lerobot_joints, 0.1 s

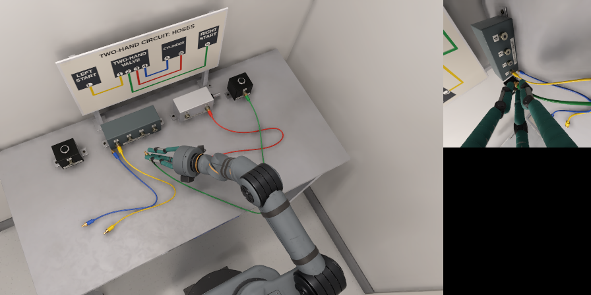R joints 93 -101 66 86 -39 -42 -66, 656 65 112, 64 55 -53, -26 -49 -83, 17. Torso joints 815. Camera 175 185 1326, 30 -27 -91, -46 -88 11
{"j1.pos": 92.8, "j2.pos": -100.9, "j3.pos": 66.0, "j4.pos": 86.1, "j5.pos": -38.8, "j6.pos": -42.5, "j7.pos": -65.7, "grip.pos": 13, "t1.pos": 815.3}

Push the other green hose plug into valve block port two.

{"j1.pos": 91.2, "j2.pos": -103.6, "j3.pos": 72.5, "j4.pos": 77.7, "j5.pos": -27.1, "j6.pos": -40.2, "j7.pos": -66.3, "grip.pos": 0, "t1.pos": 814.7}
